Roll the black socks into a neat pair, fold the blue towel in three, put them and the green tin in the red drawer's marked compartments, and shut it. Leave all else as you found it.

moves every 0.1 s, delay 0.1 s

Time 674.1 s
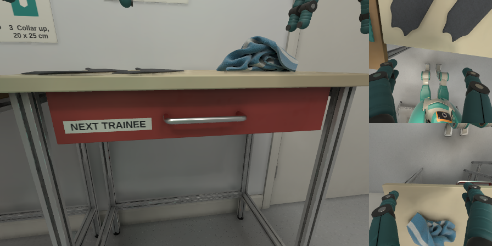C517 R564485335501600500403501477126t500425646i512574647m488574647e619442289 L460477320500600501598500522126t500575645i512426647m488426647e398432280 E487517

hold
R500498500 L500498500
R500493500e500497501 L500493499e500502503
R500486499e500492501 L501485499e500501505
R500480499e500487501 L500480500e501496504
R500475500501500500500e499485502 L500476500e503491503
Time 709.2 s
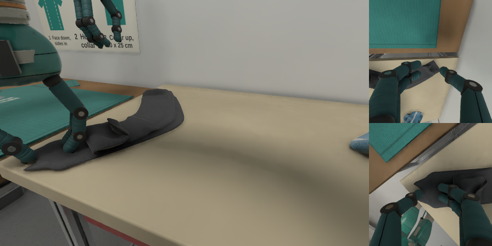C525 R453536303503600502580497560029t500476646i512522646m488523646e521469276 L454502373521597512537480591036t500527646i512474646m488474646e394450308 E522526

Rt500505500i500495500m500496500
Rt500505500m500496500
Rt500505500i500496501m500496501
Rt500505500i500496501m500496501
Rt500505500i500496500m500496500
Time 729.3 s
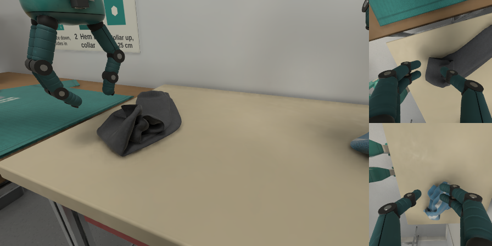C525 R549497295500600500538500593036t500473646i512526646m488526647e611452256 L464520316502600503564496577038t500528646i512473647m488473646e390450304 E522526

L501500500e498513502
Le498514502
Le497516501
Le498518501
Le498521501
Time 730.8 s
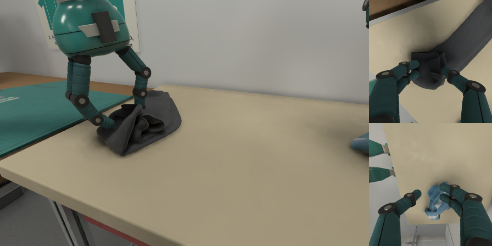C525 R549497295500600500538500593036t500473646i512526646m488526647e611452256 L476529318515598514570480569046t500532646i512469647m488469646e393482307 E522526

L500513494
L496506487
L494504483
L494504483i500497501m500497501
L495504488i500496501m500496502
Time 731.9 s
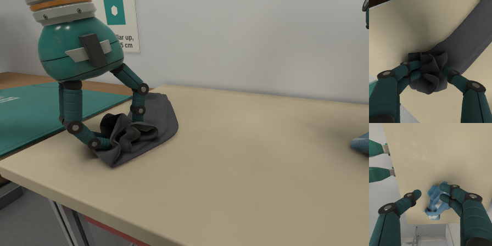C525 R549497295500600500538500593036t500473646i512526646m488526647e611452256 L474533312516597516570477567043t500532646i512473646m488472646e391485305 E522526

L508508525501500499500t500495500m500504501
L504507514t500495500i500504501m500504501
L496505492501500499500t500495500i500503501m500503501
L493503480t500495500i500502501m500502501e494527486
L494502483500499499500t500495500i500502502m500502502e498539484
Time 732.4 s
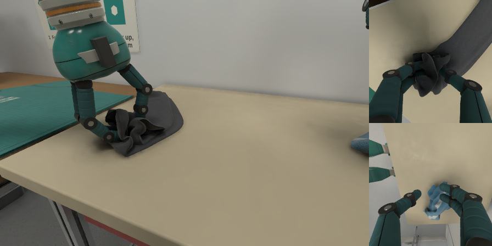C525 R549497295500600500538500593036t500473646i512526646m488526647e611452256 L475534314517597517571476567026t500525646i512482645m488483645e391486305 E522526

L496502492500499499500t500495500i500502502m500502502e499524490
Lt500495500i500502501m500502501e499507497
Lt500495500i500503501m500503501
Lt500494500i500503501m500503501
Lt500494500i500503501m500503501
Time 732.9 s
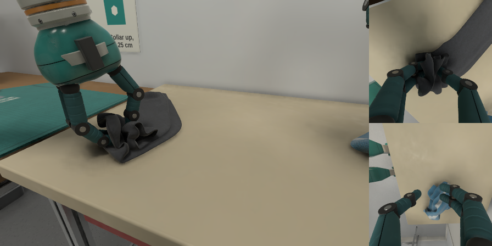C525 R549497295500600500538500593036t500473646i512526646m488526647e611452256 L474534311518597517570475567014t500519646i512487646m488488646e391496301 E522526

Lt500494500i500504501m500504501
Lt500494499i500504500m500505500
Lt500493499i500505500m500505500
Lt500493499i500505500m500506500
Lt500498499i500505500m500506500
Li500506499m500504499
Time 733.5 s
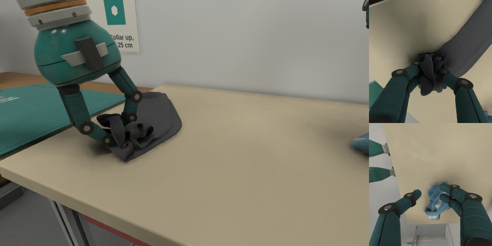C525 R549497295500600500538500593036t500473646i512526646m488526647e611452256 L474534311518597517570475567005t500514647i512492647m488492647e391496301 E522526

L500501501499500501500t500492497i500504498m500504498
L501497502495497504500t500486495i500506497m500506496
L502492504490495508500t500482493i500509495m500510495e520493519
L502489505488494511500t500483493e523483524
L502488506487493511500e523481522
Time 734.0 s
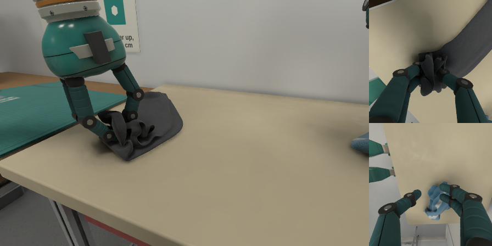C525 R549497295500600500538500593036t500473646i512526646m488526647e611452256 L474532312512599511568484571003t500513646i512493647m488493647e395495305 E522526

L502488506487493511500e522482520
L502489506487494511500e521482518
L502490507488494511500e521483516
L503491508488493510500e520484513
L503493509488492508500e518485511
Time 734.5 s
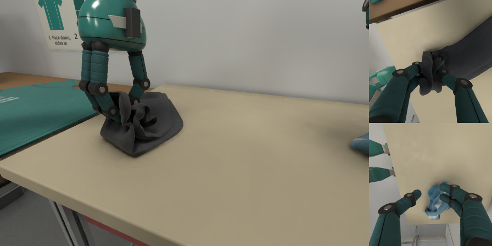C525 R549497295500600500538500593036t500473646i512526646m488526647e611452256 L475526315492599487559515579003t500512646i512492647m488493647e407485316 E522526

L503494510488490507500e512487508
L503496512488489506500e512489507
L503497513488488506500e512489506
L502499514488488506500e512490506
L503500514488489505500e513491506
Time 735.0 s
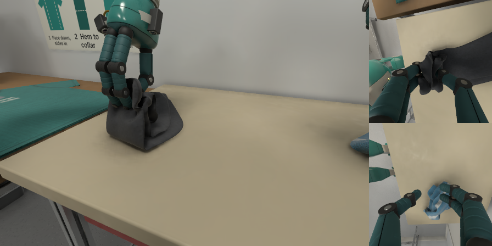C525 R549497295500600500538500593036t500473646i512526646m488526647e611452256 L476524320483591462540541582003t500512646i512492647m488493647e415478320 E522526

L503502514488489505500e513494505
L503503515489488505500e515495505
L503506518488488504500e517498505
L504510520487489503500e521501505
L504513521487489503500e526504505
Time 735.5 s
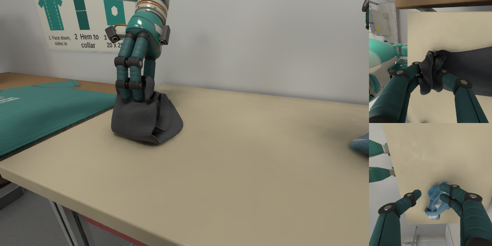C525 R549497295500600500538500593036t500473646i512526646m488526647e611452256 L478524327487578439518562576002t500512646i512492647m488493647e423475323 E522526

L504513520488489502500e528506505
L503509513493493501500e519505503
hold
hold
L499500500
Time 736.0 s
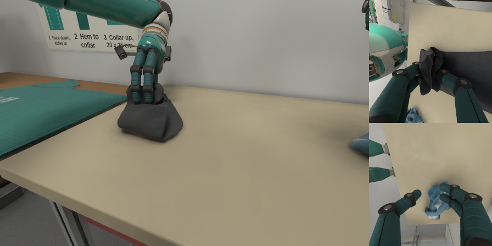C526 R549497295500600500538500593036t500473646i512526646m488526647e611452256 L480529335494566425506575566002t500512646i512492647m488493647e434477325 E522526

hold
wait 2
Lt500488495i500509496m500509496
Lt500498497i500499498m500498498
Lt500512499i500486499m500485499
Lt500517500i500481500m500480500
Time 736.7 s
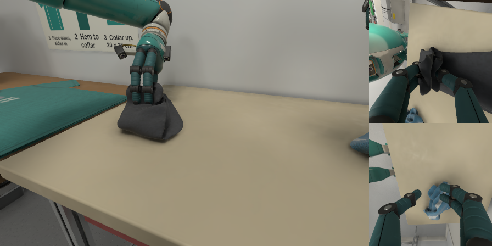C525 R549497295500600500538500593036t500473646i512526646m488526647e611452256 L480529335494566425506575566003t500512646i512491647m488492647e433477325 E522526

Lt500518500i500480500m500480500
Lt500510500i500489500m500489500
Lt500503500i500496500m500496500
hold
hold
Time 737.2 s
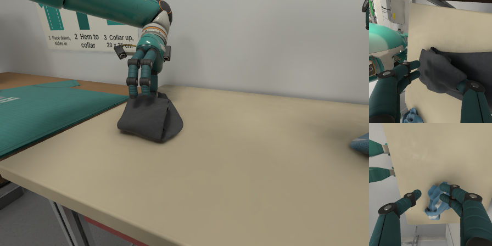C525 R549497295500600500538500593036t500473646i512526646m488526647e611452256 L480529335494566425506575566041t500530645i512472646m488471647e433477325 E522526

hold
L500500500499500500500
hold
L501500501501501500500
L501498502503502500500
L501494504506505499500e500486502
L501489507510508498500e500476503
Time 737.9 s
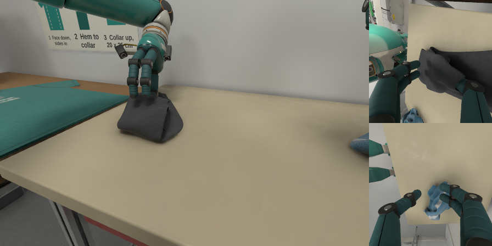C525 R549497295500600500538500593036t500473646i512526646m488526647e611452256 L480529335493567426507574567041t500529645i512472647m488471647e434477325 E522526

L501485508513511498500e497472501
L501484505514512497500e494473500
L500486501513511497500
L499487498513511496500
L496490493514508496500
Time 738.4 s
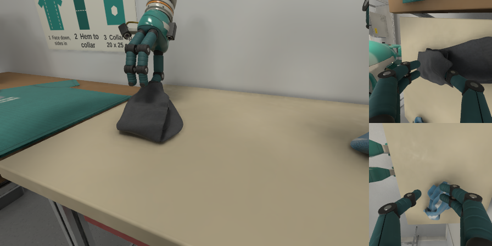C525 R549497295500600500538500593036t500473646i512526646m488526647e611452256 L480522338484582445523557579041t500529645i512472647m488471647e431464325 E522526

L493492487516502495500
L490496481517497495500
L489499478517496495500
L489500477516496495500
L488500477516496495500
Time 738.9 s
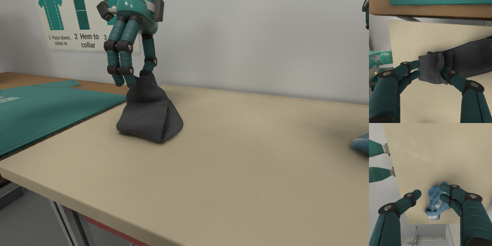C525 R549497295500600500538500593036t500473646i512526646m488526647e611452256 L477519332490596474530528591041t500529645i512472647m488471647e413456320 E522526

L488500477516496494500
L489500477516497494500
L491500481513497496500
L495500490506498498500
L499501497
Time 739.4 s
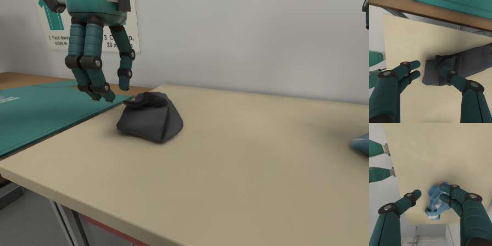C525 R549497295500600500538500593036t500473646i512526646m488526647e611452256 L471519321500600501525499597041t500529645i512472647m488471647e397451310 E522526

hold
hold
hold
L502501500501501500500t500501500i500499500
L510511500507501499500t500503500i500497500m500498500
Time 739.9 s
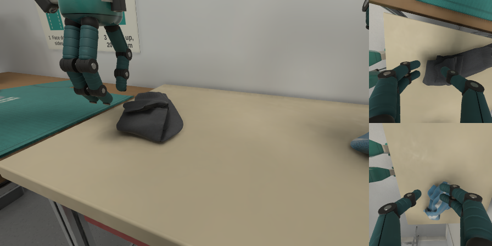C525 R549497295500600500538500593036t500473646i512526646m488526647e611452256 L471520320501600504524496597041t500529645i512472647m488471647e397451310 E522526

L518522500513502497500
L521526499514502496500
L519524500512502496500
L511521499507501498500
L503517498
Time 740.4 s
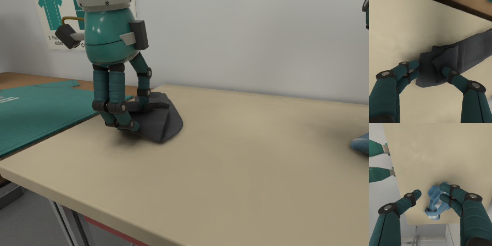C525 R549497295500600500538500593036t500473646i512526646m488526647e611452256 L480531320507597523526476593046t500532645i512469647m488470647e403457315 E522526

L499509499501500500500
hold
Lm500498500
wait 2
Lt500495500i500504500m500504500
hold
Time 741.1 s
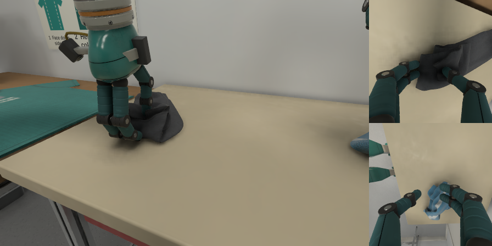C525 R549497295500600500538500593036t500473646i512526646m488526647e611452256 L480534320507597525526474593045t500532645i512470646m488470646e404460316 E522526

Li500504500
Lt500495500i500504500m500504500
L500501500t500495500i500504500m500504500
Lt500495500i500504500m500504500
Lt500495500i500504500m500504500
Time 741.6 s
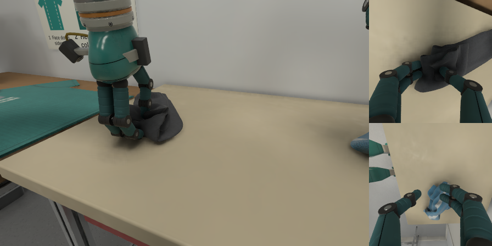C525 R549497295500600500538500593036t500473646i512526646m488526647e611452256 L480534320507597525526474593033t500526646i512476646m488476646e404460316 E522526

Lt500495500i500504501m500504501
Lt500494499i500504500m500504500
Lt500494500i500505500m500505500
Lt500494500i500505500m500506500
Lt500495500i500505500
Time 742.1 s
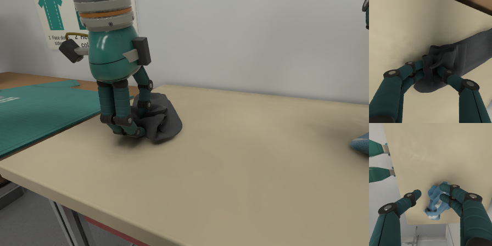C525 R549497295500600500538500593036t500473646i512526646m488526647e611452256 L480534320507597525526474593023t500522646i512481647m488482647e404460316 E522526

Lt500493499i500505500m500505500
Lt500499499i500505500m500506500
Li500505500m500506500
Li500506500m500506500
Li500506500m500506500
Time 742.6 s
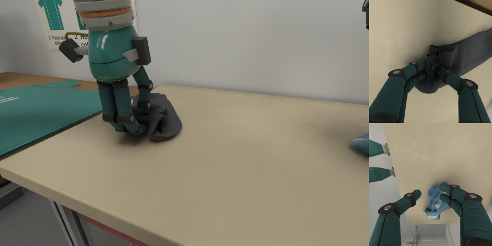C525 R549497295500600500538500593036t500473646i512526646m488526647e611452256 L480534320507597525526474593016t500521646i512488647m488489647e404460316 E522526

Lt500499500i500506500m500507500
Li500506499m500507499
Lt500499500i500506500m500508499
Li500506500
Li500503500m500503499
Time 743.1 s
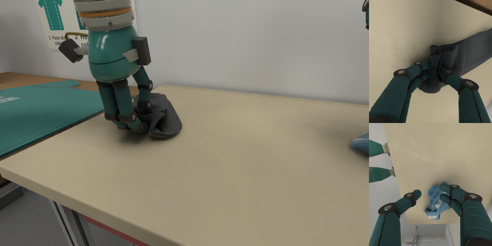C525 R549497295500600500538500593036t500473646i512526646m488526647e611452256 L480534320507597525526474593010t500522646i512495647m488495648e404460316 E522526

Lt500492498i500504498m500506497
Lt500487496i500507496m500509495
Lt500484495i500509495m500511495
hold
Lt500487495
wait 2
L499496503493498502500
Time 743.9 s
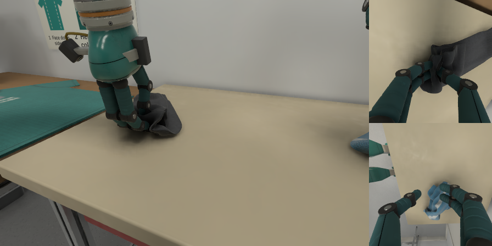C525 R549497295500600500538500593036t500473646i512526646m488526647e611452256 L480534320507597525526474593005t500519645i512497646m488497647e404460316 E522526

L499491506486496503500
L500488508483496503500
L501487507483496503500
L501487507483496504500m500511495
L501488508483496504500
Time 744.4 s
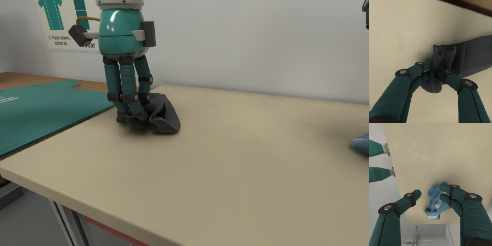C525 R549497295500600500538500593036t500473646i512526646m488526647e611452256 L480529322501600503521497598004t500518645i512497647m488497647e405458316 E522526

L500489509483496503500
L500491510483496503500
L500493512484495502500e513501506
L500494514484493501500
L499496516485492501500
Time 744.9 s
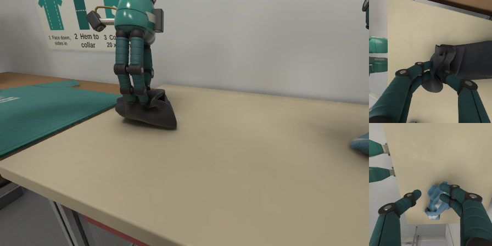C525 R549497295500600500538500593036t500473646i512526646m488526647e611452256 L480524326497596471513529595004t500518645i512497647m488497647e412458320 E522526

L499498518485493501500
L498501519485493501500
L498503519484492501500
L499506521484492501500
L499509524485493500500
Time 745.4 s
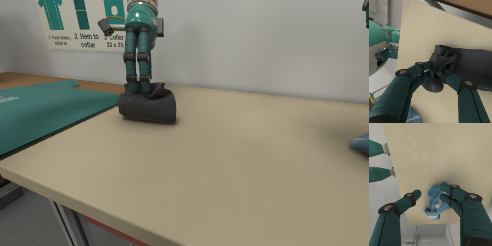C525 R549497295500600500538500593036t500473646i512526646m488526647e611452256 L479522335501583444500556583004t500518645i512497647m488497647e420464323 E522526

L498512524487494500500
L498513523488494500500
L498511517491495499500
L499506508496497500500
hold
